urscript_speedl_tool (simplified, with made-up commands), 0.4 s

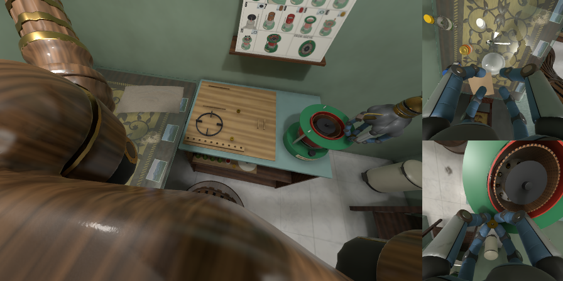R 641 567 286, 0 100 0, 71 0 70, 19, tips 0 -19 178, 19 0 178, -1 20 177, -20 0 178. L -694 344 170, -1 100 0, 69 0 72, 50, tips 0 35 179, 35 0 178, 0 -34 179, -35 0 179. Base. Camera 1555, 0 91 42, 100 0 0

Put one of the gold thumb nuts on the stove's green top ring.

right: speedl(in_tool([-0.001, -0.001, 0.000, 0.01, 0.00, 1.79]), a=5)
right: rq_move(249)
right: set_thumb([0.000, 0.000, 0.000])
right: set_index([0.000, 0.000, 0.000])
right: set_middle([0.000, 0.000, 0.000])
right: set_ring([0.000, 0.000, 0.000])
left: speedl(in_tool([0.000, 0.000, 0.000, 0.00, 0.00, 0.00]), a=5)
left: rq_move(190)
left: set_thumb([0.000, 0.000, 0.000])
left: set_index([0.000, 0.000, 0.000])
left: set_middle([0.000, 0.000, 0.000])
left: set_ring([0.000, 0.000, 0.000])
set_base([0.000, 0.000, 0.000])
